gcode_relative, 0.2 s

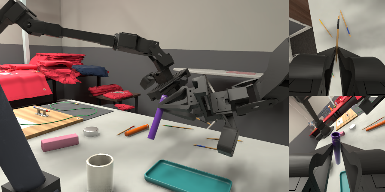R 291 -44 135, -16 95 -27, 82 -2 -57, 14. L 459 -41 90, 23 -46 -86, -87 30 -39, 3. Camera -141 -219 256, 87 45 -20, 47 -88 3

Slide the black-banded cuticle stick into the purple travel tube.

T1 G91 G1 X0.0 Y0.0 Z0.0 A0.0 B0.0 C0.0 S9.7
T2 G91 G1 X-7.9 Y6.5 Z34.6 A5.8 B-7.5 C-16.3 S0.1
